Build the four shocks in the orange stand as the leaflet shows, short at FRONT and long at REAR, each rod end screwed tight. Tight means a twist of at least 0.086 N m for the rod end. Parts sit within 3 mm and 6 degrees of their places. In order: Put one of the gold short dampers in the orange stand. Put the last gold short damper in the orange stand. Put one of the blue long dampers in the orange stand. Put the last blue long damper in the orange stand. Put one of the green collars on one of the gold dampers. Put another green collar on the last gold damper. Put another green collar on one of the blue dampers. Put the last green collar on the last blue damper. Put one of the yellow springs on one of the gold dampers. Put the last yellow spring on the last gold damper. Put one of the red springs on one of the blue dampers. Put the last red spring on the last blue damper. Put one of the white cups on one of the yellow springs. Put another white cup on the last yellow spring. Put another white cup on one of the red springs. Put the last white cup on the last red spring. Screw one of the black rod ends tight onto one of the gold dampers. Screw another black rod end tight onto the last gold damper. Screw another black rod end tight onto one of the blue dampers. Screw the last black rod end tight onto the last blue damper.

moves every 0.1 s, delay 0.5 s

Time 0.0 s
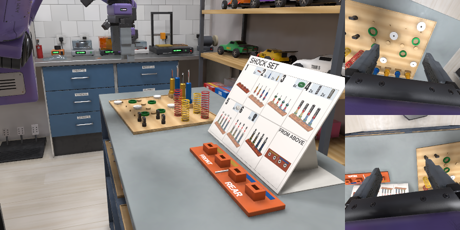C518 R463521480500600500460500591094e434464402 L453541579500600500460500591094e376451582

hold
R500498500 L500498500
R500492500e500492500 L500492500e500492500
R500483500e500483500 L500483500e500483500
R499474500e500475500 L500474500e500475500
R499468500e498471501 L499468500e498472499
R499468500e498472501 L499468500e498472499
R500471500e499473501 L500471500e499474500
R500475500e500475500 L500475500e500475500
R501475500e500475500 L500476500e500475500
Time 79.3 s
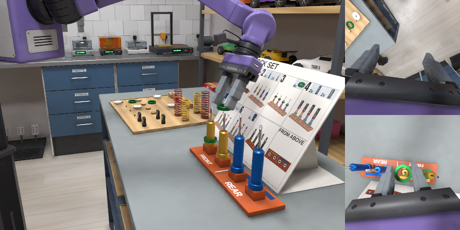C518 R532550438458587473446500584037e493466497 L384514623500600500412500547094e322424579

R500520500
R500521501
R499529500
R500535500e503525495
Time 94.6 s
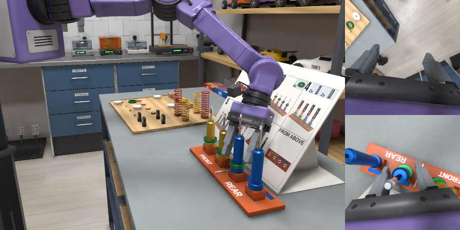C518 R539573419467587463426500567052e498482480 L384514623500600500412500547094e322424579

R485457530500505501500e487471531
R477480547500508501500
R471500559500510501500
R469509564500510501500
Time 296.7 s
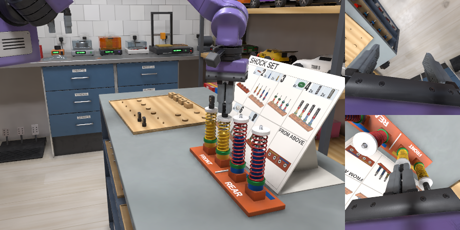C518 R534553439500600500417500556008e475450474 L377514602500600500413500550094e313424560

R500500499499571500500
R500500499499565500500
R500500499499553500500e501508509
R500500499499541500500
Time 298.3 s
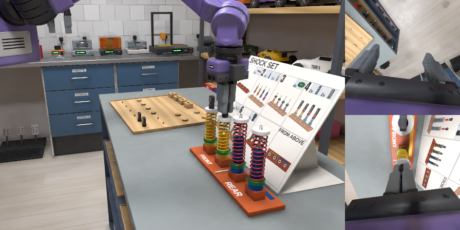C518 R534554439499600500589500546008e476457483 L377514603500600500413500550094e313424560

hold
hold
hold
hold
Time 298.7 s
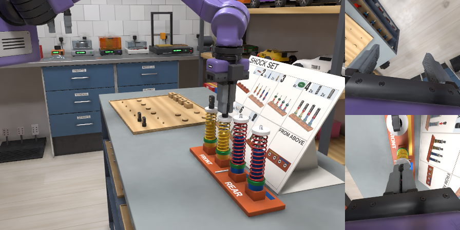C518 R534554439499600500593500536008e476457483 L377514602500600500413500550094e313424560

R499500499499501500522
hold
hold
R500499500
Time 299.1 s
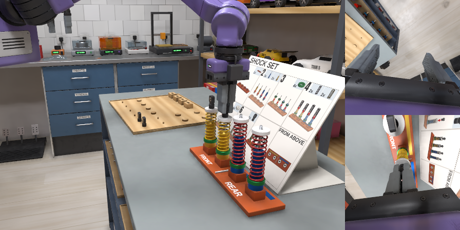C518 R534554439499600500595500532008e476457483 L377514602500600500413500550094e313424560

hold
hold
R500490500e497497503
R500478500e494491504
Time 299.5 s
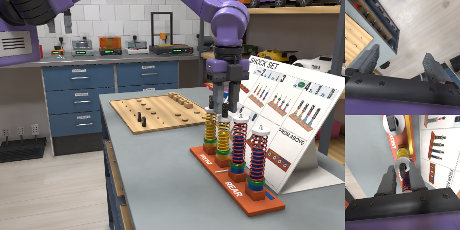C518 R534554439499600500595501531030e476457484 L377514602500600500413500550094e313424560

R499461502500498500500e488482506
R495451506500493500500e483475508
R488462515500483500500e480476513
R482481523500473500500e479481518
R477500530500465500500e480487521
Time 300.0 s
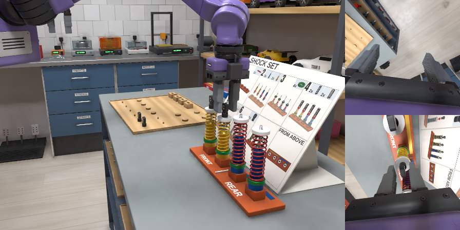C518 R534551439499600500595501531030e475456484 L377514602500600500413500550094e313425560

R476509533500462500500e480489521
R475512534500461501500e480490520
R474513534500460501500e480491519
R474512534500460501500e480492517
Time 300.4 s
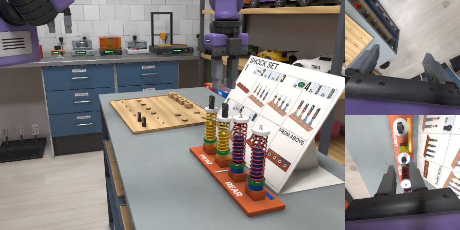C518 R531538443500600499589500546030e469448489 L377514602500600500413500550094e313425560

R474512534500460500500e479492516
R474512534500460500500e479492514
R474513534500460500500e479492513
R475513533500460500500e480493512
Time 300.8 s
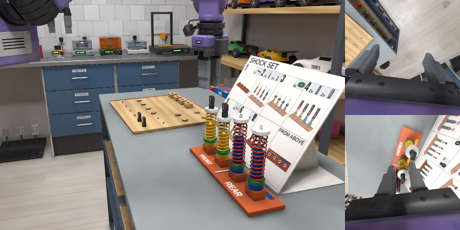C518 R523541455500600499559501581030e462445496 L377514602500600500413500550094e313424560

R475512533500460501500e480493511
R474512533500460501500e481493509
R474512534500460501500e481493508
R474512534501460500500e481494507
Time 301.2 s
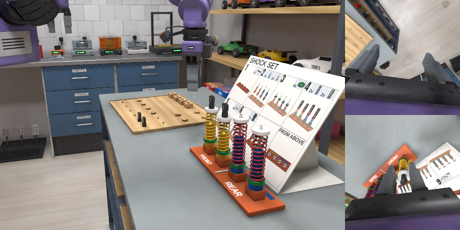C518 R514546466500600499514501599030e454442501 L377514602500600500413500550094e313424560

R475512534501460500500
R474512534500460500500
R474512534500460500500
R474512534500460500500e485497506
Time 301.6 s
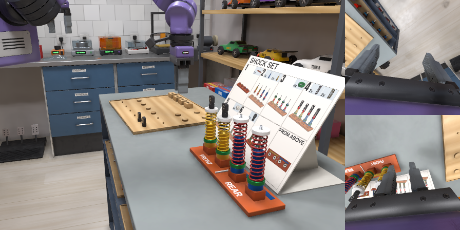C518 R505550478500600499467501594030e447440505 L377514602500600500413500550094e313424560

R475512534500460501500e486498506
R475512534500460500500e487499506
R475513534500460500500e489499504
R474513534501460500500e490499504
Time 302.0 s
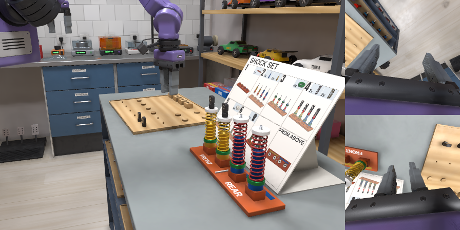C518 R496554490501600499427501568030e441438507 L377514602500600500413500550094e313425560

R474512533501461501500
R475512533500461501500
R477514531500463500500
R481526525500471500500
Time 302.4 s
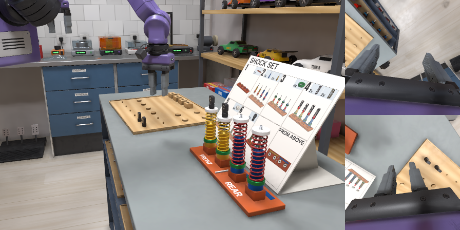C518 R487559502501600499403501526030e436437509 L377514602500600500413500550094e313424560

R487537517501480500500e518520509
R493541509e525524509
R498535503
R500521501
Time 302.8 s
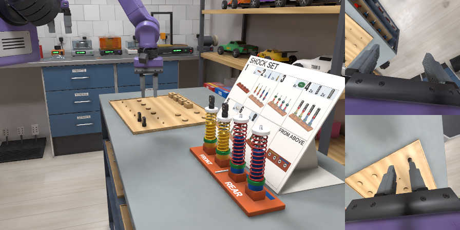C518 R478563513500600500402500479030e433438511 L377514602500600500413500550094e313424560

R500509499
hold
hold
hold
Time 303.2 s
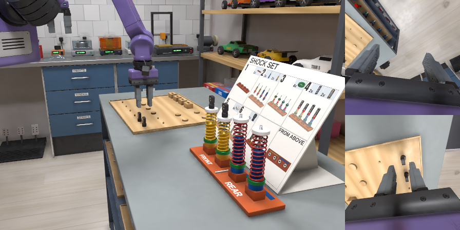C518 R475576518500600500408500462030e440445514 L377514603500600500413500550094e313424560

R499506501500499500500
R498513501
R498521500
R499524499
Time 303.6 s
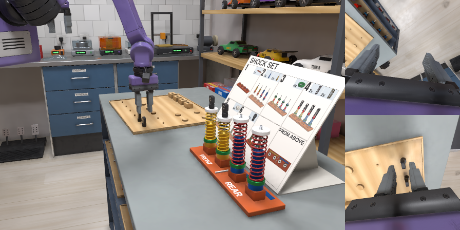C518 R475578517500600500407500462030e442446514 L377514602500600500413500550094e313424560

R499521500
R500516500
R500509500
hold
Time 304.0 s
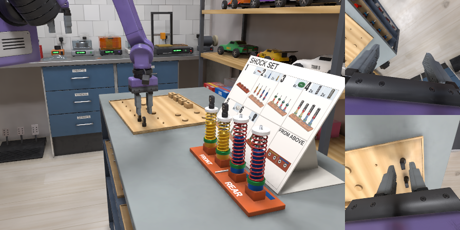C518 R475582518500600500408500461030e444448514 L377514602500600500413500550094e313424560

hold
hold
R500500500500500500470
hold
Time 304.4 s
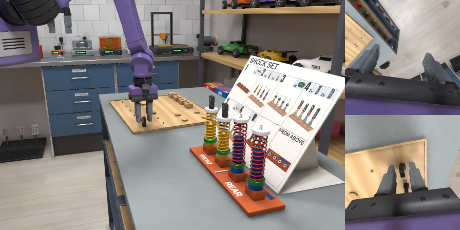C518 R475588518500600500408500461030e449453514 L377514602500600500413500550094e313424560

hold
hold
hold
hold
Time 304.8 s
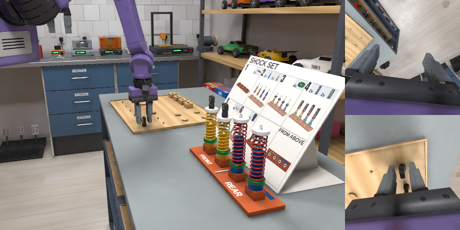C518 R474588518500600500408500461016e449453514 L377514602500600500413500550094e313424560

R500491500
R500482500
R500469500e476478500
R501461497
R507454489500499500500
R514452478499497500500
R523458464499495500500e495473478
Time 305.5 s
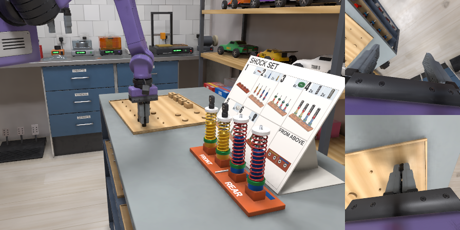C518 R475587518500600500408500461008e448451514 L377514602500600500413500550094e313424560

R530468454499494500500e508479475
R534476448500494501500e518485472
R536479447500494500500e521489472
R536479446500493500500e520491472
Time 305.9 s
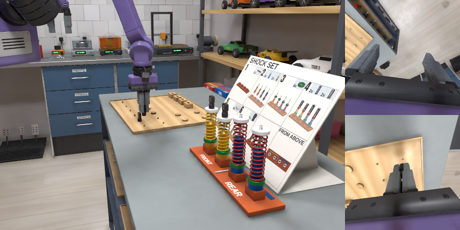C518 R476573516501600501408501461008e440441511 L377514603500600500413500550094e313424560

R536479446499493500500
R536479446499493500500
R536479446499493500500
R536479446500493499500e517497472
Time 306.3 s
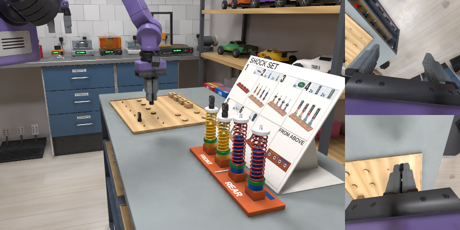C518 R486562501500600501411500455008e444434501 L377514602500600500413500550094e313425560

R536479446500493499500
R536479446499493499500
R535478447499493500500
R535478447499493500500e518504472
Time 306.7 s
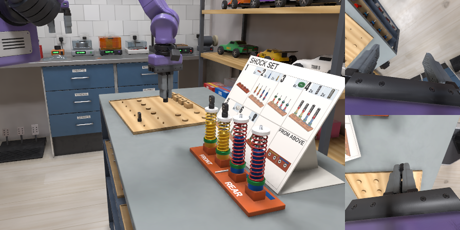C518 R498555482500600501415500447008e451432491 L377514602500600500413500550094e313424560

R536479447500493500500e518506471
R536479446500493499500e519508471
R536479446500493499500
R536479446499493499500
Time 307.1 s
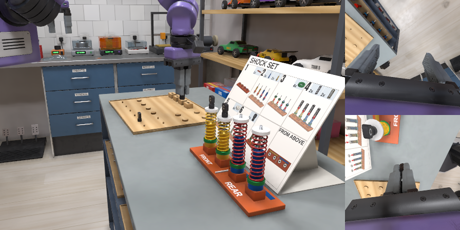C518 R511547464500600501420501440008e457432481 L377514602500600500413500550094e313425560

R535480447499493500500
R534487449499494500500
R531497453500494500500
R522511466
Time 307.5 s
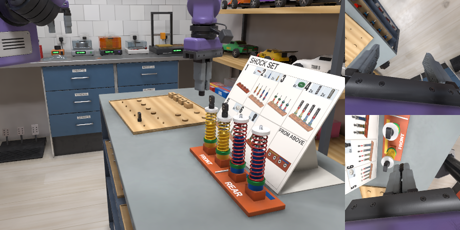C518 R523540445500600501425501434008e463434470 L377514602500600500413500550094e313424560

R513519481500498499500
R505517494e508512498
hold
hold
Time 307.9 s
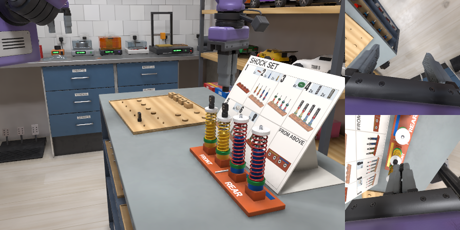C518 R535534427499600500431500428008e470440458 L377514602500600500413500550094e313424560

hold
hold
R500507499
R500513499
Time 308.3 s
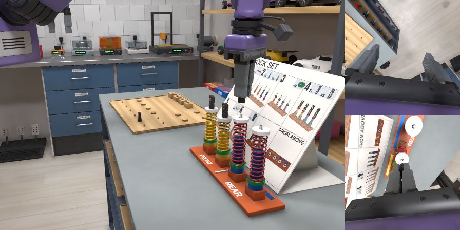C518 R540539420500600501433500426008e474446454 L377514602500600500413500550094e313424560

R500516499
R500514500
R500510500
R500508500
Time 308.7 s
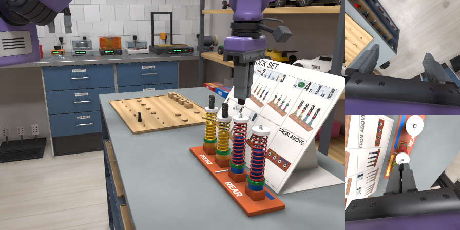C518 R540539420500600500433500426008e474446454 L377514602500600500413500550094e313424560

R500506500
R500505500
hold
hold
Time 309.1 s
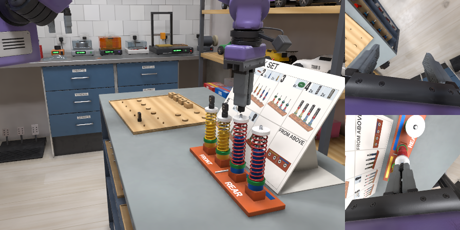C518 R540544420500600501433500426008e475448453 L377514602500600500413500550094e313424560

R500501500500525500500
R500501499500550500500
R500501499500569500500e505507518
R500501500500574500500
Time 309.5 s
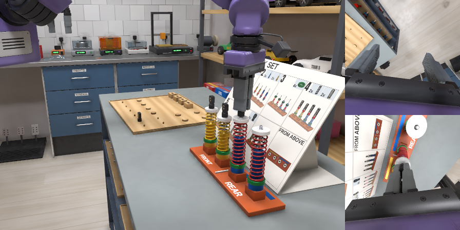C518 R540546420500600500433500426008e476449453 L377514602500600500413500550094e313424560

R499501500500575500500
R499501500500575500500
R499501499500575500500e506510516
R500501499500575501500
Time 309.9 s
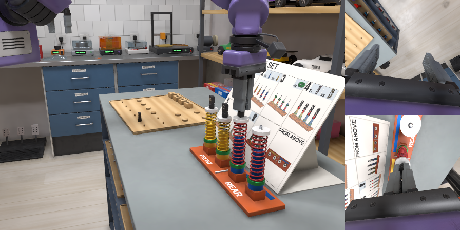C518 R540546420500600500412501453008e476450456 L377514602500600500413500550094e313424560

R500501500500575501500
R500501500500575501500
R499501500500575500500e504509512
R499501499500575500500
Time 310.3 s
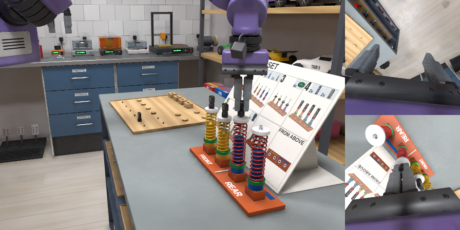C518 R540546420501600500408501539008e478452462 L377514602500600500413500550094e313425560

R499501500500575500500
R500501500500573501500
R500501500500559501500e503508506
R500501499500543501500
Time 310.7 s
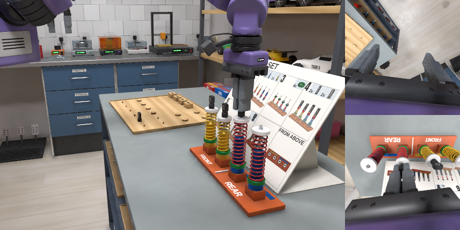C518 R540546420500600500473500596008e479455466 L377514602500600500413500550094e313424560

R499501499500530500500
R499501500500526500500
R499501500500525500500
R500501500500524501500
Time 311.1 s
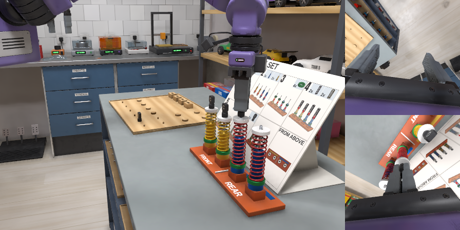C518 R540546420500600500557500582008e480458468 L377514602500600500413500550094e313424560

R500501500500517501500
R500501500500511501500
R499501500500506500500
R499501499500504500500
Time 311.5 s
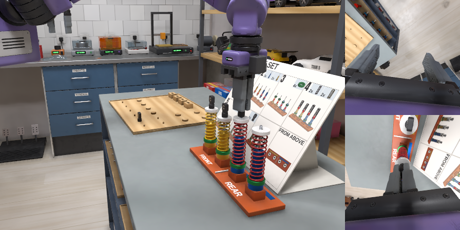C518 R540546420500600500584500554008e480458470 L377514602500600500413500550094e313424560

R499501499500503500500
R500501499500503501500
hold
R500501500500501501524
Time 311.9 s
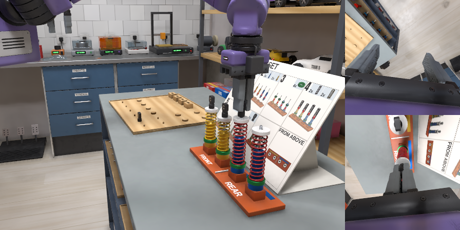C518 R540546420500600500593500536008e480459470 L377514602500600500413500550094e313424560

hold
hold
R500500500
R500500500500496500500
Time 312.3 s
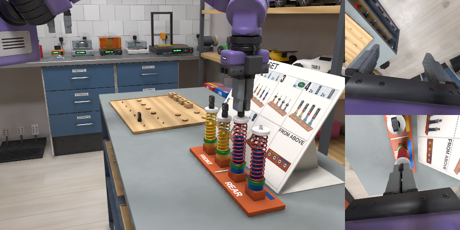C518 R540546420500600500595500531008e480459470 L377514602500600500413500550094e313424560

R500500500500475500500e500500499
R500499500500451500500
R500499500500433500500e498496497
R500499500500427500500
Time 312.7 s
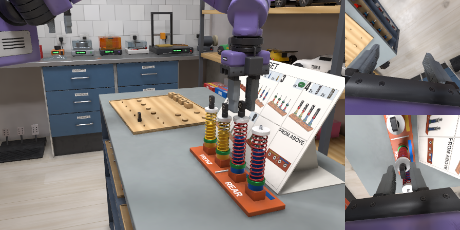C518 R540547420499600500595501531032e480459469 L377514602500600500413500550094e313424560

R499500500500426500500
R500500500500425500500e498493493
R499500500500425500500
R500500499500425500500
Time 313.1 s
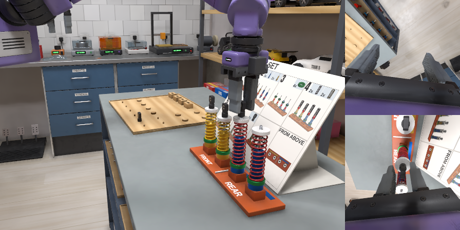C518 R540547420499600500572501570032e480458469 L377514602500600500413500550094e313424560

R500500500500425500500e497493490
R500500500500425500500
R500500500500425500500
R499500500500425500500e497492488
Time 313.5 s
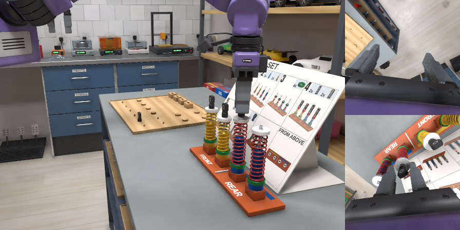C518 R540546420500600499491501600032e479456466 L377514602500600500413500550094e313424560

R500500500500425499500
R499500500500429500500
R500500500500450500500
R500499500500474500468
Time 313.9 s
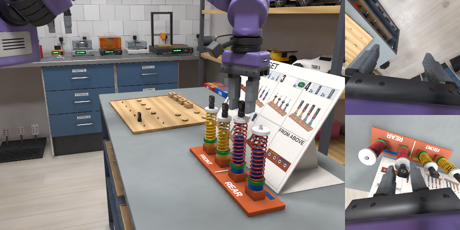C518 R540547420500600500416500555032e478453462 L377514602500600500413500550094e313425560

hold
hold
hold
hold
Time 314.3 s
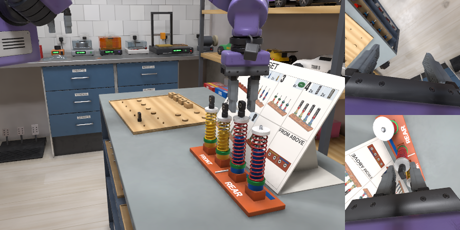C518 R540547420500600500403500476032e477450457 L377514602500600500413500550094e313424560

hold
hold
hold
hold
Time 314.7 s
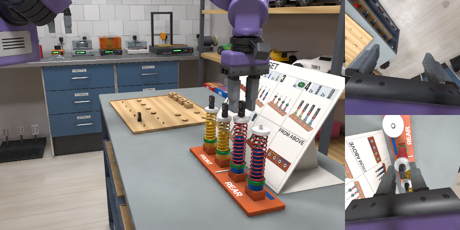C518 R540547420500600500405500469032e477450457 L377514602500600500413500550094e313424560

hold
R499500500500525500500e502504509
R499500500500550500500
R500500500500569500500
R500500500500573500500
R500500500500574501500e505510515
R500500500500575500500
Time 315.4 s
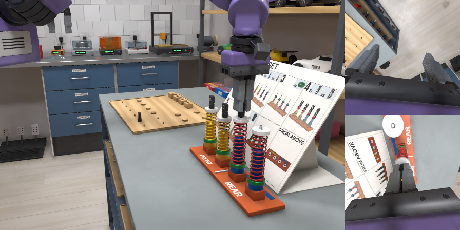C518 R540547420500600500405500470008e477450457 L377514602500600500413500550094e313424560

R500500500500575500500
R500500500500575500500
R500500499500575501500e503509510
R500500499500575501500
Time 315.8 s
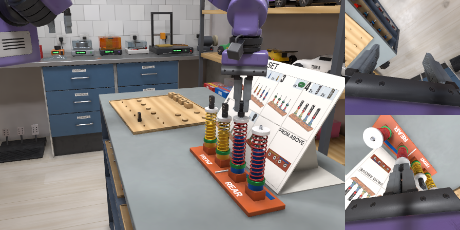C518 R540547420501600500411500546008e478453462 L377514602500600500413500550094e313425560

R499500499500575501500
R499500500500572500500e502508509
R499500500499558500500
R499500500499542500500
